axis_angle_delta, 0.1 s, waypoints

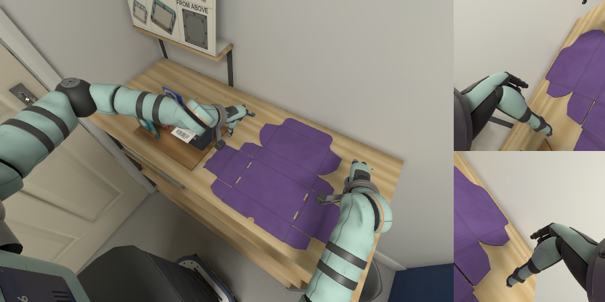R 686 -184 82, 37 1 -93, 89 29 35, 60, tips 13 -11 103, 13 88 104, 5 37 62. L 613 156 114, 32 5 -95, -93 19 -30, 60, tips 13 11 103, 13 -88 104, 6 -36 63. Base. Camera 281 -133 646, 36 40 -84, 68 -73 -6

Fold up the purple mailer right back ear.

right position: 0.0 0.0 0.0; gripper: 6.0; thumb: 0.0 0.0 0.0; index: 0.0 0.1 0.0; middle: 0.0 0.0 0.1
left position: 2.2 -0.3 -3.2; rotation: 0.23 -0.86 -0.45 4.3; gripper: 6.0; thumb: 0.0 0.0 0.0; index: 0.1 -0.1 0.0; middle: 0.0 0.0 0.0
base: 0.0 0.0 0.0
